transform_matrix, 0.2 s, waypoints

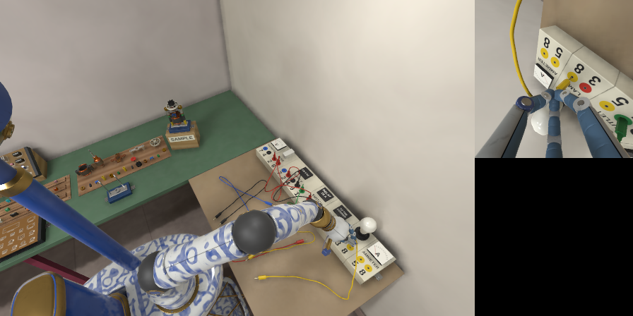R 690 -169 131, 52 -45 -73, 18 89 -42, 0, tips 0 -6 149, 5 5 149, -7 5 149. Base. Camera 233 -305 1052, 24 60 -76, 88 -47 -10
matrix: -0.835 0.179 0.521 0.690 -0.089 0.889 -0.449 -0.169 -0.544 -0.421 -0.726 0.131; gripper: 0.000; thumb: 0.000 -0.006 0.149; index: 0.005 0.005 0.149; middle: -0.007 0.005 0.149
base: 0.000 0.000 0.000

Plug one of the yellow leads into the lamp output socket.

matrix: -0.835 0.179 0.521 0.690 -0.089 0.889 -0.448 -0.169 -0.543 -0.421 -0.726 0.128; thumb: 0.000 0.003 0.144; index: -0.005 -0.003 0.143; middle: 0.003 -0.001 0.143
